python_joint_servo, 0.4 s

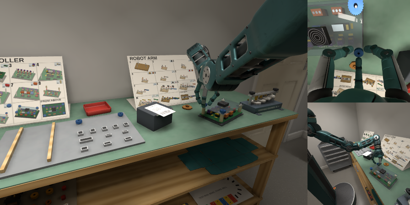R joints 23 49 57 -41 -101 -103, 554 -281 76, 0 0 -100, 35 94 0, 32, tips 0 -24 152, 21 12 153, -21 12 152. Torso joints 676. Base. Camera -7 290 365, 83 -43 -36, -45 -89 3
arm.servo_j([0.405, 0.863, 0.999, -0.714, -1.763, -1.791])
arm.gripper.move(0.032)
arm.move_thumb(0.000, -0.024, 0.152)
arm.move_index(0.021, 0.012, 0.153)
arm.move_middle(-0.021, 0.012, 0.152)
torso.move(0.676)
base.move(0.000, 0.000, 0.000)

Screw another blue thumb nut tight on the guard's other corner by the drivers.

arm.servo_j([0.325, 0.788, 1.304, -0.702, -1.825, -2.081])
arm.move_thumb(0.000, -0.025, 0.152)
arm.move_index(0.021, 0.013, 0.152)
arm.move_middle(-0.020, 0.012, 0.152)
